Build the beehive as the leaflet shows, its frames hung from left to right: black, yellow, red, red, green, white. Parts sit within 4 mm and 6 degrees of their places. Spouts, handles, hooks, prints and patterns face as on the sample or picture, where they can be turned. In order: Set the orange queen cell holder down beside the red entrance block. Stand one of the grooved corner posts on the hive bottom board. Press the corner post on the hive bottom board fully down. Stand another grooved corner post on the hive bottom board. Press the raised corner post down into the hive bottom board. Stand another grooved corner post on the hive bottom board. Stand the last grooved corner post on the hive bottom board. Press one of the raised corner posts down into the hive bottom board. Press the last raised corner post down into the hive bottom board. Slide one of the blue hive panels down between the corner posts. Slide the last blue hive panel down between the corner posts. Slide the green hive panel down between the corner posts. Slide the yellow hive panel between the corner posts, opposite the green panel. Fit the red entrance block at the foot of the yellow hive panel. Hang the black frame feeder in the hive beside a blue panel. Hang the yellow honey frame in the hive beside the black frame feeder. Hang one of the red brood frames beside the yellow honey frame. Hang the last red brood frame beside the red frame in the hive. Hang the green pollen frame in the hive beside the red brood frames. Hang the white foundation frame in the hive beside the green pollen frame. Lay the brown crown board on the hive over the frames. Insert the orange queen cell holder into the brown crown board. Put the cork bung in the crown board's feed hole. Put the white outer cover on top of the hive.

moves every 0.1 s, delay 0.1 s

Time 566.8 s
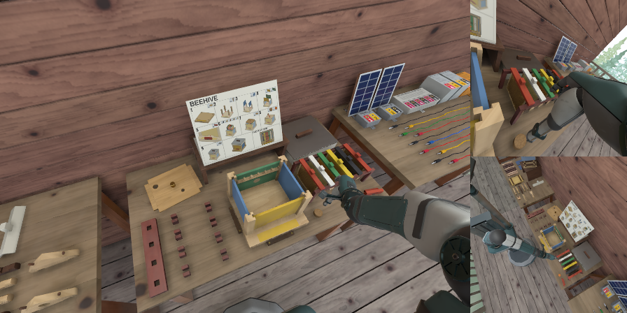C552 R596671345491596525557485580067t516491624i516602625m506543574e568553259 E570553

R552502511506517508500
R553502512507517508500
R554502512508517508500
R554503511508517508500
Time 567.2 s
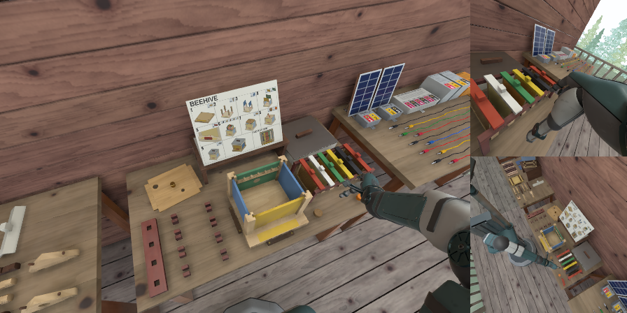C552 R617672351486592537577487562067t516491624i516602625m506543574e577559262 E570553

R554503512508516508500
R555503512508516508500
R556504512509516508500
R556507512509516508500
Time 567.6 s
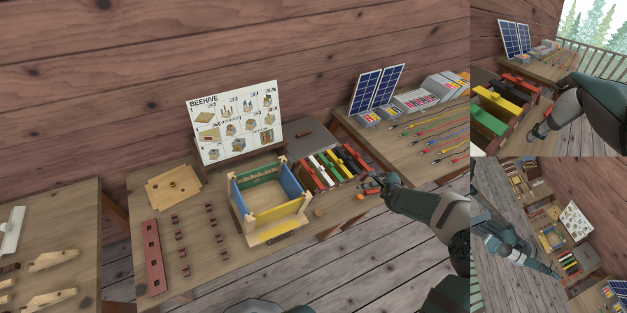C552 R639673357486586550591492541067t516491624i516602625m506543574e587568264 E570553

R554512512509515508500
R548523511508513507500
R540534508507510505500
R525545505504506503500
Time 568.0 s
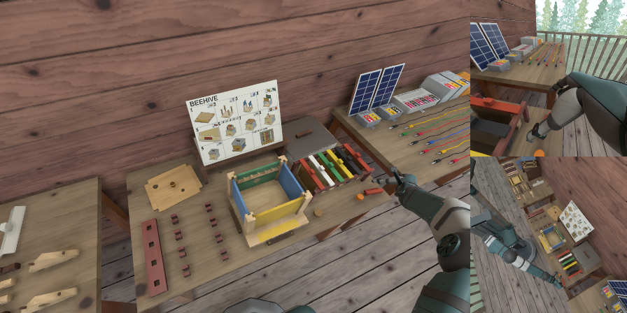C552 R660680363487578562598499521067t516491624i516602625m506543574e596584267 E570553

R511549501502503501500
R502542500
R500529499
R500515499
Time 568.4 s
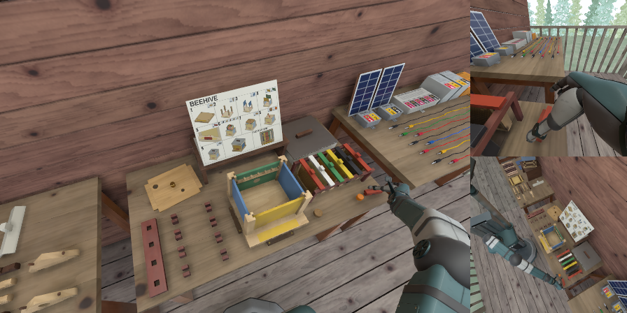C552 R665698364488576564598501517067t516491624i516602625m506543574e600602269 E570553

hold
R500500500
hold
hold
R500509500
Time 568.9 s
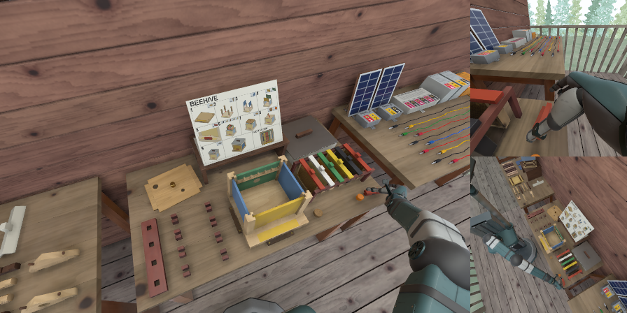C552 R665700364489576565598500517067t516491624i516602625m506543574e601605270 E570553

R501517500
R501523499501500500500
R501522500
R500521500
